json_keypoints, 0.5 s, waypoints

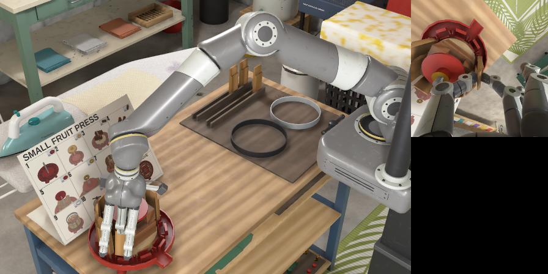R 435 600 192, 8 9 -99, -61 80 2, 2, tips 0 -15 175, 30 96 176, 0 11 177, -30 101 174. Base. Camera -435 1197 1266, 55 -57 -61, -72 -69 0
{"arm": {"points": [425.4, 589.3, 311.6, 441.6, 591.1, 192.1, 428.1, 608.9, 192.7], "thumb": [0.0, -14.9, 174.6], "index": [30.3, 95.6, 176.3], "middle": [0.0, 10.8, 177.5], "ring": [-30.3, 100.6, 174.3]}, "base": [0.0, 0.0, 0.000]}

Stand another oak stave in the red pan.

{"arm": {"points": [426.6, 584.4, 301.9, 442.7, 587.6, 182.6, 430.5, 603.6, 183.0], "thumb": [0.0, -4.4, 170.7], "index": [30.3, 95.9, 175.8], "middle": [0.0, -8.2, 168.5]}}
